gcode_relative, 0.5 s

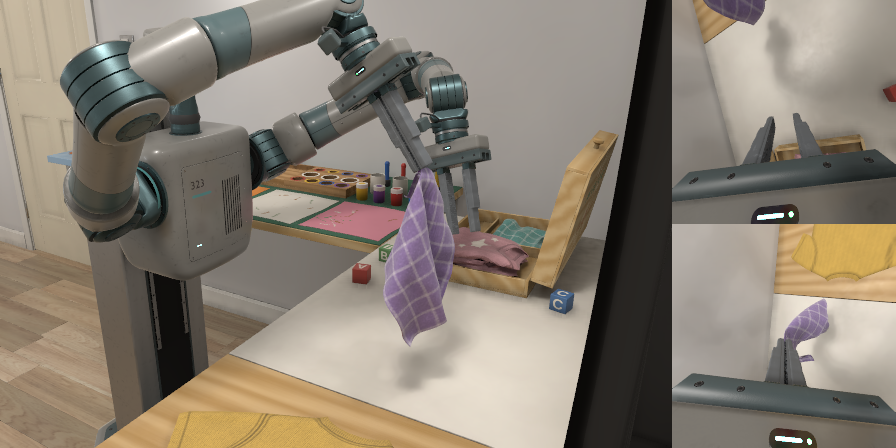R 648 -124 349, 56 -1 -83, -83 2 -56, 2. L 635 130 166, 30 -26 -92, -94 10 -33, 34. Base. Camera 980 -897 549, -49 80 -33, 85 52 -1

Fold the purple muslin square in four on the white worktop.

T1 G91 G1 X5.4 Y5.3 Z-4.5 A0.2 B3.6 C-11.2 S0.8
T2 G91 G1 X-28.8 Y-27.1 Z36.6 A-10.1 B-12.8 C10.4 S34.2
